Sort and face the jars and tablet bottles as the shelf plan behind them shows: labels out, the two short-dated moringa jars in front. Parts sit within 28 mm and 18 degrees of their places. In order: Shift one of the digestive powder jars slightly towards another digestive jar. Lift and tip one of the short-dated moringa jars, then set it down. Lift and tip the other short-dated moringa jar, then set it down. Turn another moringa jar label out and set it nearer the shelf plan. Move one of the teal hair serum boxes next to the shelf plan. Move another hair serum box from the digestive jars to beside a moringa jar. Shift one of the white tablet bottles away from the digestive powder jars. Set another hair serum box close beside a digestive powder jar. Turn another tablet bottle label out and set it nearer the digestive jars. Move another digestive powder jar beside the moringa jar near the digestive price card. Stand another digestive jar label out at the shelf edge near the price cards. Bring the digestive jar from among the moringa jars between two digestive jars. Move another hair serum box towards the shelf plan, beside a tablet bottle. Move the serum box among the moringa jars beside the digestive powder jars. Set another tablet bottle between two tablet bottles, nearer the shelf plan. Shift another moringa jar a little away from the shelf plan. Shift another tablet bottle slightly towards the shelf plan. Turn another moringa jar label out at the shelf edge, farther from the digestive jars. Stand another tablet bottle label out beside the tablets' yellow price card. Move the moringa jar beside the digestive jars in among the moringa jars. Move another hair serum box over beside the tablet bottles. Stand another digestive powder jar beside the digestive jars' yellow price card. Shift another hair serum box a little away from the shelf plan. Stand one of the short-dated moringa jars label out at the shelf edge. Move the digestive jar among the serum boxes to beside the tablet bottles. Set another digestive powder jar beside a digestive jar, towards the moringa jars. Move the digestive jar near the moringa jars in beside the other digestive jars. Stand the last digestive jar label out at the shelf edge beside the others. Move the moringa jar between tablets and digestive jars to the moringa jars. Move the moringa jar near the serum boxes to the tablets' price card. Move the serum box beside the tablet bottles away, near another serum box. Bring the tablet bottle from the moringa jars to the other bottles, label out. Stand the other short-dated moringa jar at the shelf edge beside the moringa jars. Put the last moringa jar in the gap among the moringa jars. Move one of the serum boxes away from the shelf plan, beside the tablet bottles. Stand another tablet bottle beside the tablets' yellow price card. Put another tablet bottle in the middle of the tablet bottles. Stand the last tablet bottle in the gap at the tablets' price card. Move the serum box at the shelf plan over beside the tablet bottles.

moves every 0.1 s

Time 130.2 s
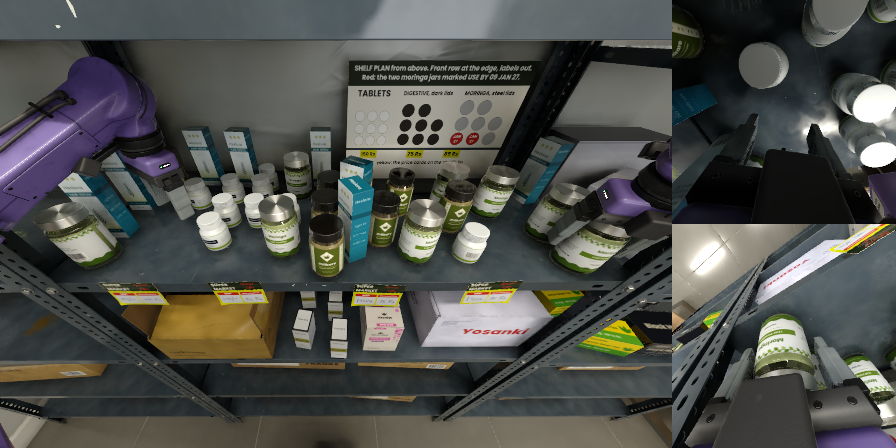C540 R611572323509597524406500533082e633567246 L413571348493600505586509450070e385552276 E500540

R497498492500506501500 L499502512498499501500
R493498486500512502500 L498506525497499500500e519492517
R489498482500519504500 L498511537497499498500e526493523
R484499481500524506500 L500514542497499496500
R479498483500527508500 L504516540499499494500
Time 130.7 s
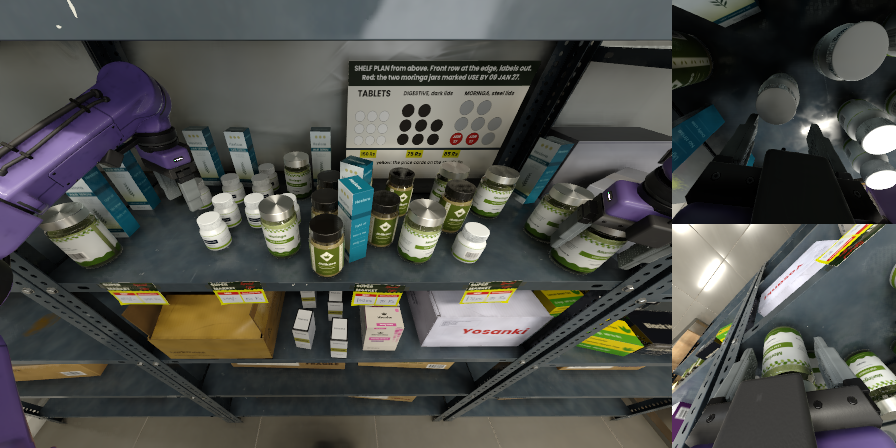C540 R608571317510597523415496552082e633568244 L412574359495600500587505451070e394549284 E500540

R473497483501531510500 L506514530500500495500
R470496483501535512500 L505509519501500496500
R474496482502536514500 L503504509
R481497483502534515500 L502501503501500499473
R489497484502533517500 L501500500
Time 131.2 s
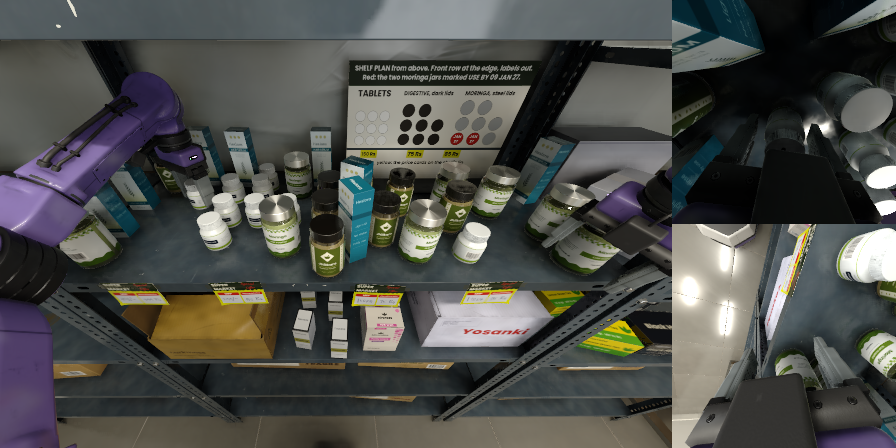C540 R597570310503598522454482587082e633568243 L414578368500600500587499451059e401551290 E500540

R494497485501532519500
R498497486500533520500
R499496487499534521500
R500495487499534521500 L499500500500500500495
R501495486500534521500 L499499500
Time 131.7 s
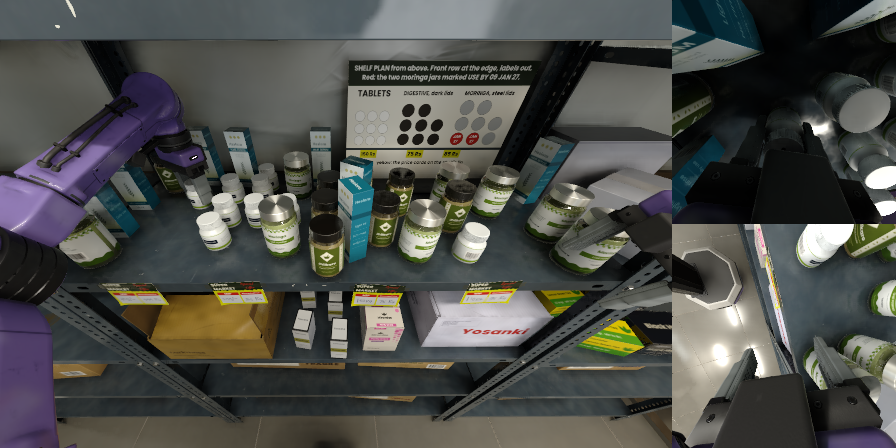C540 R595568303485596526510476596082e634575238 L414578368500600500587500451047e400551290 E500540

R501495486500534521500e501520483 L500494500
R502494486500534521500 L500488500
R503494487499533520500 L501486500
R504494487498532519500 L500487499
R503495489498528516500 L500491499
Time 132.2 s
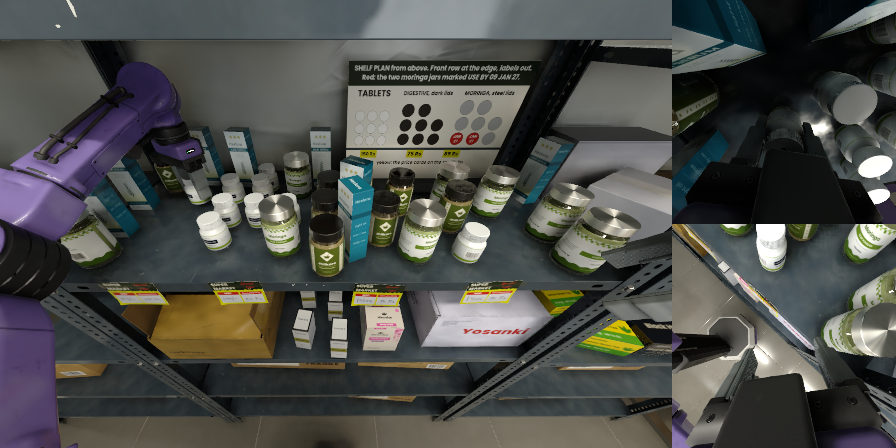C540 R596566297472589537563488577082e634584231 L414574368500600500587500451047e403549291 E500540

R502496491498523514500
R501497494499516509500
R501498496500510506500
R501499498500505503500
hold
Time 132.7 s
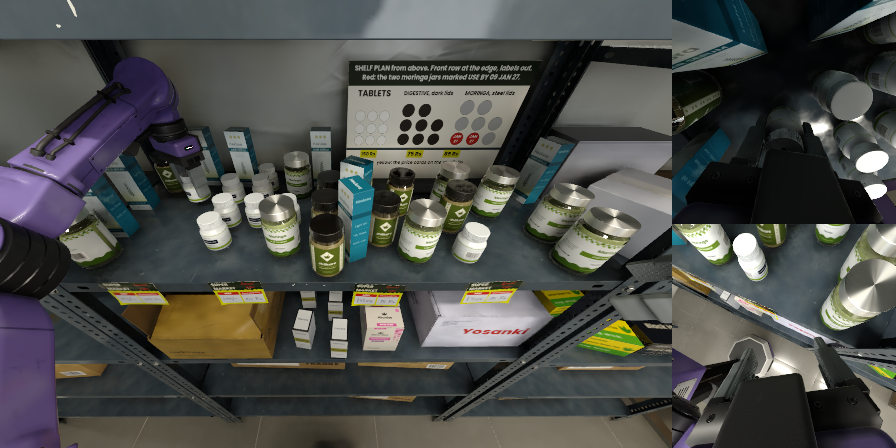C540 R597565294469585543581500558082e633587227 L414573368500600500587500451047e403548290 E500540

hold
hold
L500500500
L500500499
L501500495500498501500
L502499488500497501500
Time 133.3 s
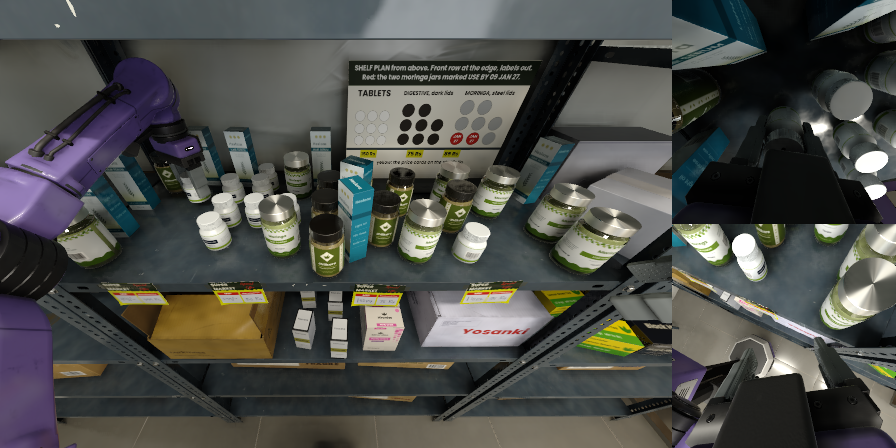C540 R597565294469585543581500558082e633587227 L414573367500600500588500452047e403548290 E500540

L504499476499494501500
L506498464499490501500e470497476
L508498450498486501500e464496466
L509498439499484500500e461496459
L509499432499483499500e463496454
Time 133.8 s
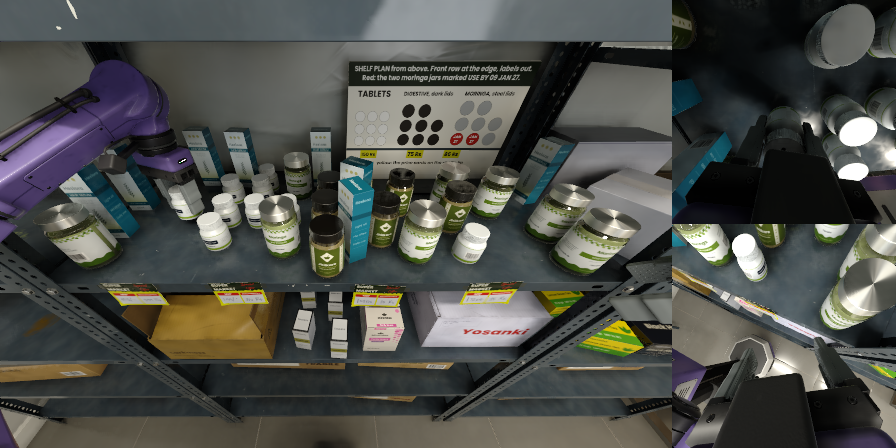C540 R597565294469585543581500558082e633587227 L418573348498600500595502468047e389547278 E500540

L509500432499482499500e467499454
R496499501500499499500 L510500440499484499500e475501461
R490499504499498498500 L513500450499486499500
R480499509499497495500 L521501459499487499500
R471500515498495492500 L530502465499486499500
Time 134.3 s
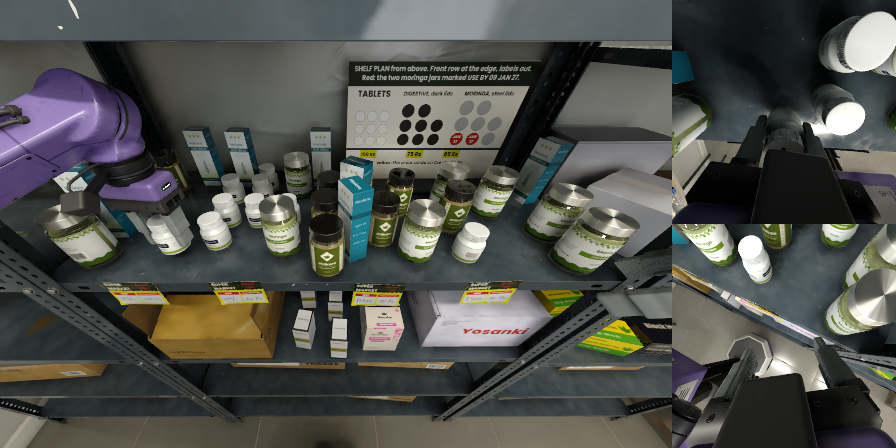C540 R593564296471586541580498560082e634585229 L424573324499600499600501491047e378547261 E500540

R458499521498493489500 L536504473500486500500
R449499526498491487500 L537505481500486500500
R442499530498490486500 L532506489500489499500e506493505
R440499532498490486506 L524507494500492499500e505497507
R443499531499490487500 L513510498
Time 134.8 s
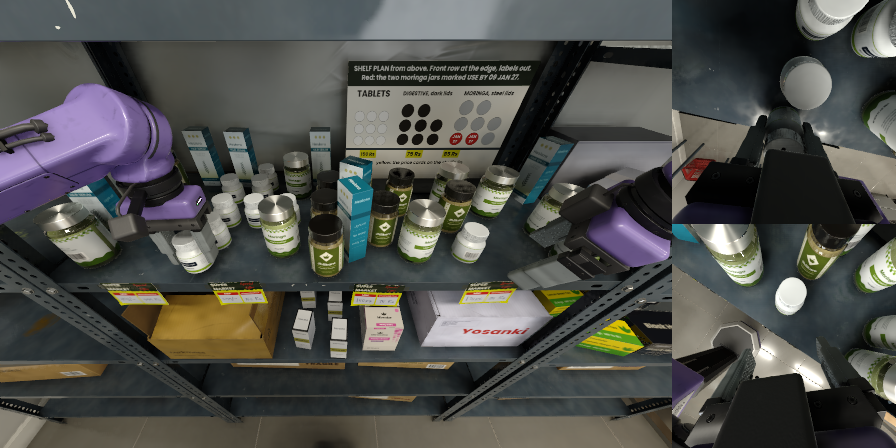C540 R569564308485593535569485571088e632564245 L438576316499600500600501509047e379544261 E500540

R449499527500491489500 L504511499
R458500522501492492500 L500508500
R466500518500494494500 L500503499501500500517
R476501513500495496500
R485501509500497497500
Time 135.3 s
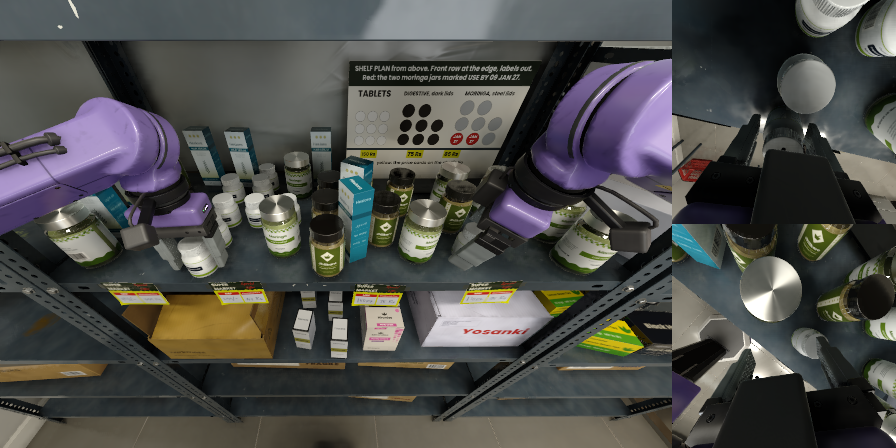C540 R553564317493594533558477578088e623548260 L439578316500600500600500509064e379545261 E500540

R492501505
hold
hold
hold
hold
